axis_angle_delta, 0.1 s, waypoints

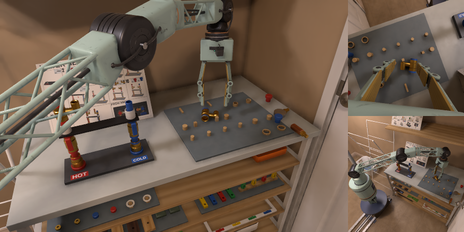R 1033 -255 100, -20 -6 -98, -27 96 0, 80. Base. Camera 153 -480 623, 75 35 -55, 40 -92 -4

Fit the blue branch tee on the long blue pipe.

position: -0.1 -0.1 0.1; rotation: 0.83 -0.54 -0.14 0.2
base: 2.4 2.4 0.0
